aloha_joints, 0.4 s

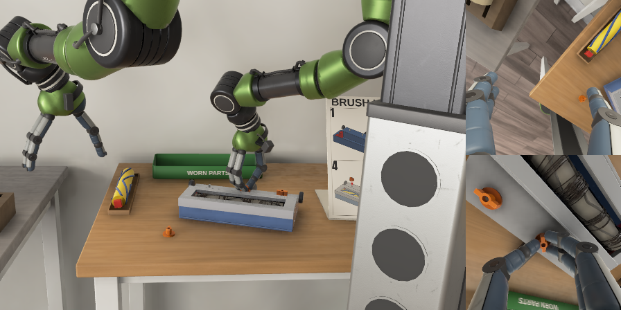R joints -6 -3 79 -33 -89 -67, 409 -235 56, 2 8 -100, 21 97 8, 7, tips 0 -13 144, 12 10 147, -12 10 147. L joints -1 19 70 40 -95 82, 569 142 170, 0 0 -100, -18 -98 0, 126, tips 0 75 145, 12 -74 147, -12 -74 147. Torso joints 828. Base. Camera -312 638 474, 63 -72 -29, -75 -67 3
[-0.017, 0.333, 1.218, 0.695, -1.660, 1.434, 1.00, 0.000, 0.075, 0.145, 0.012, -0.074, 0.147, -0.012, -0.074, 0.147, -0.111, -0.055, 1.381, -0.584, -1.551, -1.168, 0.05, 0.000, -0.013, 0.144, 0.012, 0.010, 0.147, -0.012, 0.010, 0.147, 0.828, 0.000, 0.000, 0.000]

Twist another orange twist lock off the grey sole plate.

[-0.017, 0.334, 1.216, 0.695, -1.660, 1.434, 1.00, 0.000, 0.075, 0.145, 0.012, -0.074, 0.147, -0.012, -0.074, 0.147, -0.100, -0.172, 1.496, -0.621, -1.059, -1.856, 0.00, 0.000, 0.005, 0.136, 0.012, -0.007, 0.139, -0.012, -0.006, 0.139, 0.828, 0.000, 0.000, 0.000]
